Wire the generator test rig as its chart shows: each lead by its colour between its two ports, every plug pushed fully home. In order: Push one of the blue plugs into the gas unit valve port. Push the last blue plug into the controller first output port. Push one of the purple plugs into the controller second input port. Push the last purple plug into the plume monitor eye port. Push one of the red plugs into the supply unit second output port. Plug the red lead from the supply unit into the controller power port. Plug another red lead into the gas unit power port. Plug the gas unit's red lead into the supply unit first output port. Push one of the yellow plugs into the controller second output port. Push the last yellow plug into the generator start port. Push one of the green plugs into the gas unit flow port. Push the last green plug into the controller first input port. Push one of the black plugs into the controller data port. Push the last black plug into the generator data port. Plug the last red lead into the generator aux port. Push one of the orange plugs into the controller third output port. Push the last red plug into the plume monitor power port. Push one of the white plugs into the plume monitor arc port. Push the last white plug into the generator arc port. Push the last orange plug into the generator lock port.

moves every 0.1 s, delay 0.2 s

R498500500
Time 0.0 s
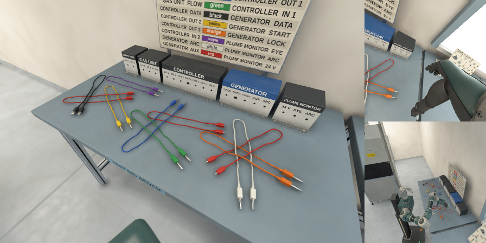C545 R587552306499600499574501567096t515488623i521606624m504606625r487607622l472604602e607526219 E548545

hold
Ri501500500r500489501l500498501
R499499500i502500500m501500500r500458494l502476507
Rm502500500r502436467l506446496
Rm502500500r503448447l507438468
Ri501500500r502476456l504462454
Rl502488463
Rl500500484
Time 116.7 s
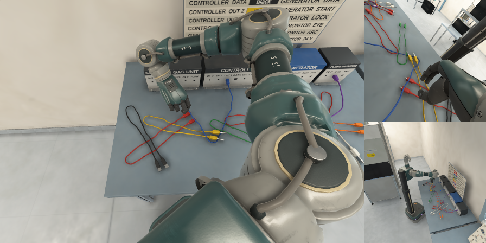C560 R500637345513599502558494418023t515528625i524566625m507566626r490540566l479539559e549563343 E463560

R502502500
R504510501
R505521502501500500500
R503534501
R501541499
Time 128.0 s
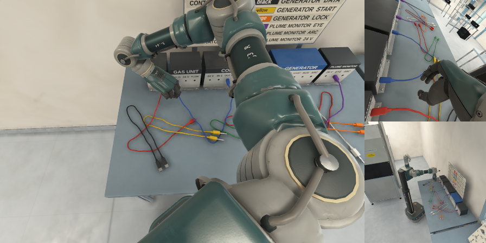C560 R490637359510599510589495454023t515528624i524566626m506566625r490541565l478539559e529554345 E463560

R529516461499525500500
R521523470499519500500
R514526480499513500500
R507522490
R502514496500502500500
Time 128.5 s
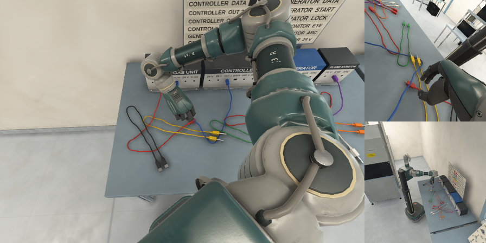C560 R505645339513599504561495421023t515528624i524566625m506566625r490540566l479539559e548558344 E463560

R500506498
hold
hold
R502500500
R504501501500499500500
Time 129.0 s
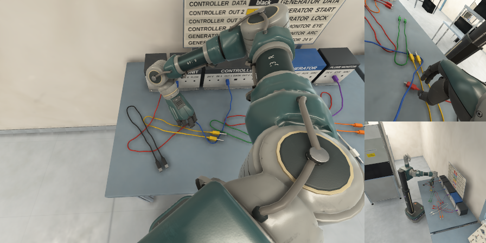C560 R506650338513599503558495418023t515528624i524566625m506566625r490540566l479539559e549562343 E463560

R506505502500498500500
R506509502500498500500
R504514501
R501516499500499500500
R500513499
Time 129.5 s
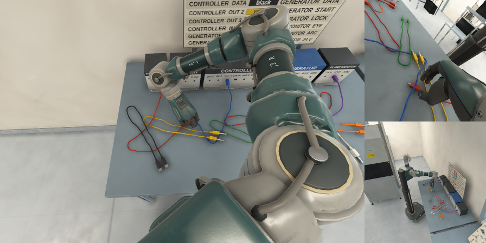C560 R509653339513599503560495420023t515528624i524566625m506566625r490540566l479539559e550562343 E463560

R500509499
R500505499
R500502498
hold
hold
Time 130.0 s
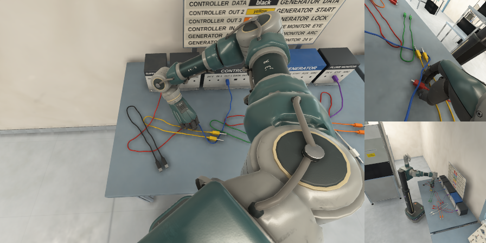C560 R509659339513599503560495420022t515528624i524566625m506566625r490540566l479539559e548566343 E463560

Rt499502500i500497500m500497500
Rt500504500i500495500m500495500
Ri500495500
Rt500504500i500494500m500495500
Rt500504500i500495500m500495500
Ri500494500m500495500
Rt500499500i500499499m500495500
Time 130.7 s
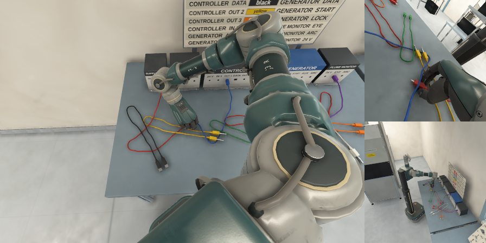C560 R509659339513599503560495420014t515532624i524560626m506560625r490540566l479539559e548566343 E463560

Ri500500499m500495500
Rm500498500
Rt500508498i499494499m500498499
Rt501515496i498491498m500496497r500500497l501501498
Rt501519494i498489497m499494496
